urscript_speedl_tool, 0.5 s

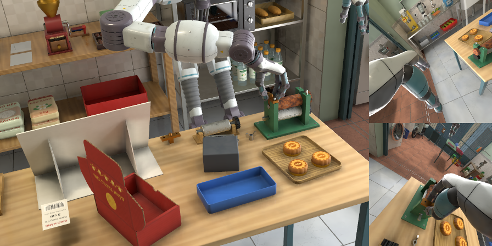R 247 810 1508, 1 100 0, 96 0 29, 17, tips 22 40 153, 30 76 155, 6 77 154. L 611 660 1762, 0 100 0, -32 0 95, 119, tips 21 14 152, 30 -130 154, 6 -130 154. Base. Camera 959, -4 51 86, 100 9 0

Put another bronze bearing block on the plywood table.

speedl(in_tool([-0.001, -0.002, -0.053, 0.00, 0.00, 0.00]), a=5) # right
rq_move(251) # right
set_thumb([0.000, 0.000, 0.000]) # right
set_index([0.000, 0.000, 0.000]) # right
set_middle([0.000, 0.000, 0.000]) # right
speedl(in_tool([0.000, 0.000, 0.000, 0.00, 0.00, 0.00]), a=5) # left
rq_move(0) # left
set_thumb([0.000, 0.000, 0.000]) # left
set_index([0.000, 0.000, 0.000]) # left
set_middle([0.000, 0.000, 0.000]) # left
set_base([0.000, 0.000, 0.000])
